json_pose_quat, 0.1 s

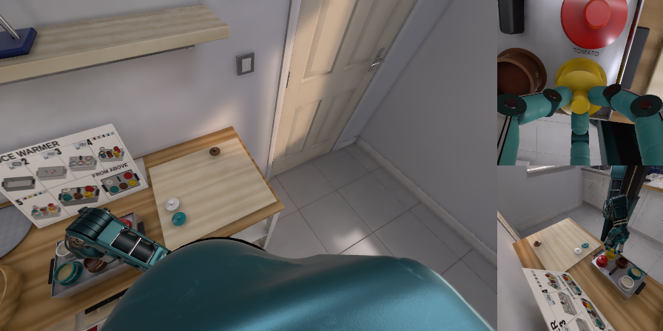R 399 294 973, 6 4 -100, -38 -92 -5, 17, tips 0 -19 152, 15 9 152, -12 7 152. Base. Camera 95 -32 1606, 52 -26 -82, -45 -89 0
{"arm": {"position": [0.399, 0.294, 0.973], "rotation": [0.023, -0.981, 0.193, -0.024], "gripper": 0.017, "thumb": [0.000, -0.019, 0.152], "index": [0.015, 0.009, 0.152], "middle": [-0.012, 0.007, 0.152]}, "base": [0.000, 0.000, 0.000]}

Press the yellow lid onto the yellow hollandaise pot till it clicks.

{"arm": {"position": [0.399, 0.294, 0.972], "gripper": 0.027, "thumb": [0.000, -0.024, 0.152], "index": [0.019, 0.011, 0.152], "middle": [-0.020, 0.012, 0.153]}}
